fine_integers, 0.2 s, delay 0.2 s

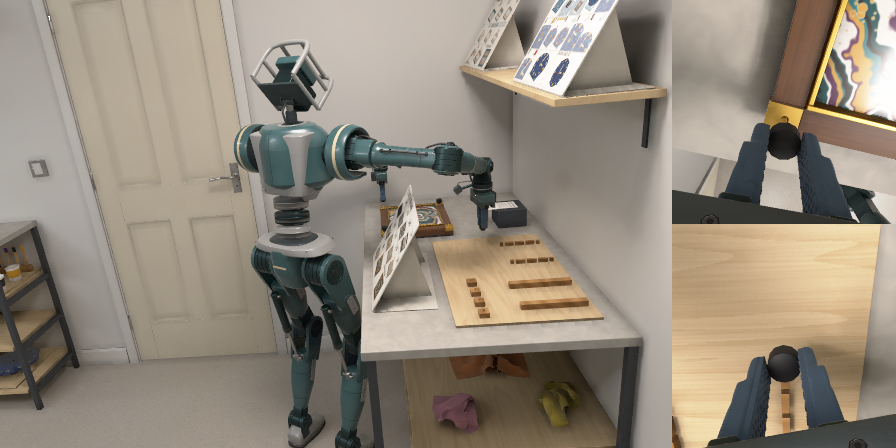R 378 -522 101, 0 1 -100, 71 70 0, 23. L 582 22 91, 0 0 -100, -82 -57 0, 23. Base. Camera -1311 -1219 770, 74 59 -33, 59 -80 -11
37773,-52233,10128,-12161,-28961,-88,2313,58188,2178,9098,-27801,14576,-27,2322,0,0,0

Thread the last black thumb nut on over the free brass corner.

43179,-41068,10130,-2784,-31261,-73,1357,58167,2179,9107,-27806,14579,-29,1329,-1,-1,0
